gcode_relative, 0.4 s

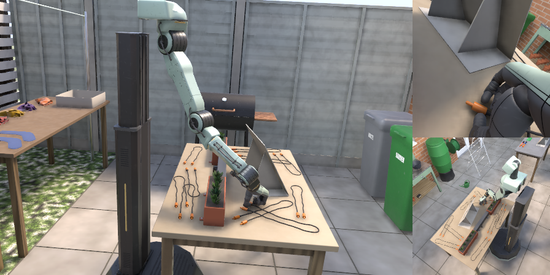R 531 -126 -3, -17 15 -97, 66 76 0, 11, tips 22 35 128, 24 78 131, 8 52 90, -13 49 80. Base. Camera 510 -1656 803, -14 95 -30, 99 16 5

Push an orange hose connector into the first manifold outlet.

G91 G1 X0.2 Y-0.1 Z-0.5 A0.0 B0.0 C0.0 S8.7
M100 (thumb) 0.3 3.2 0.0
M100 (index) -0.3 -3.8 -0.3
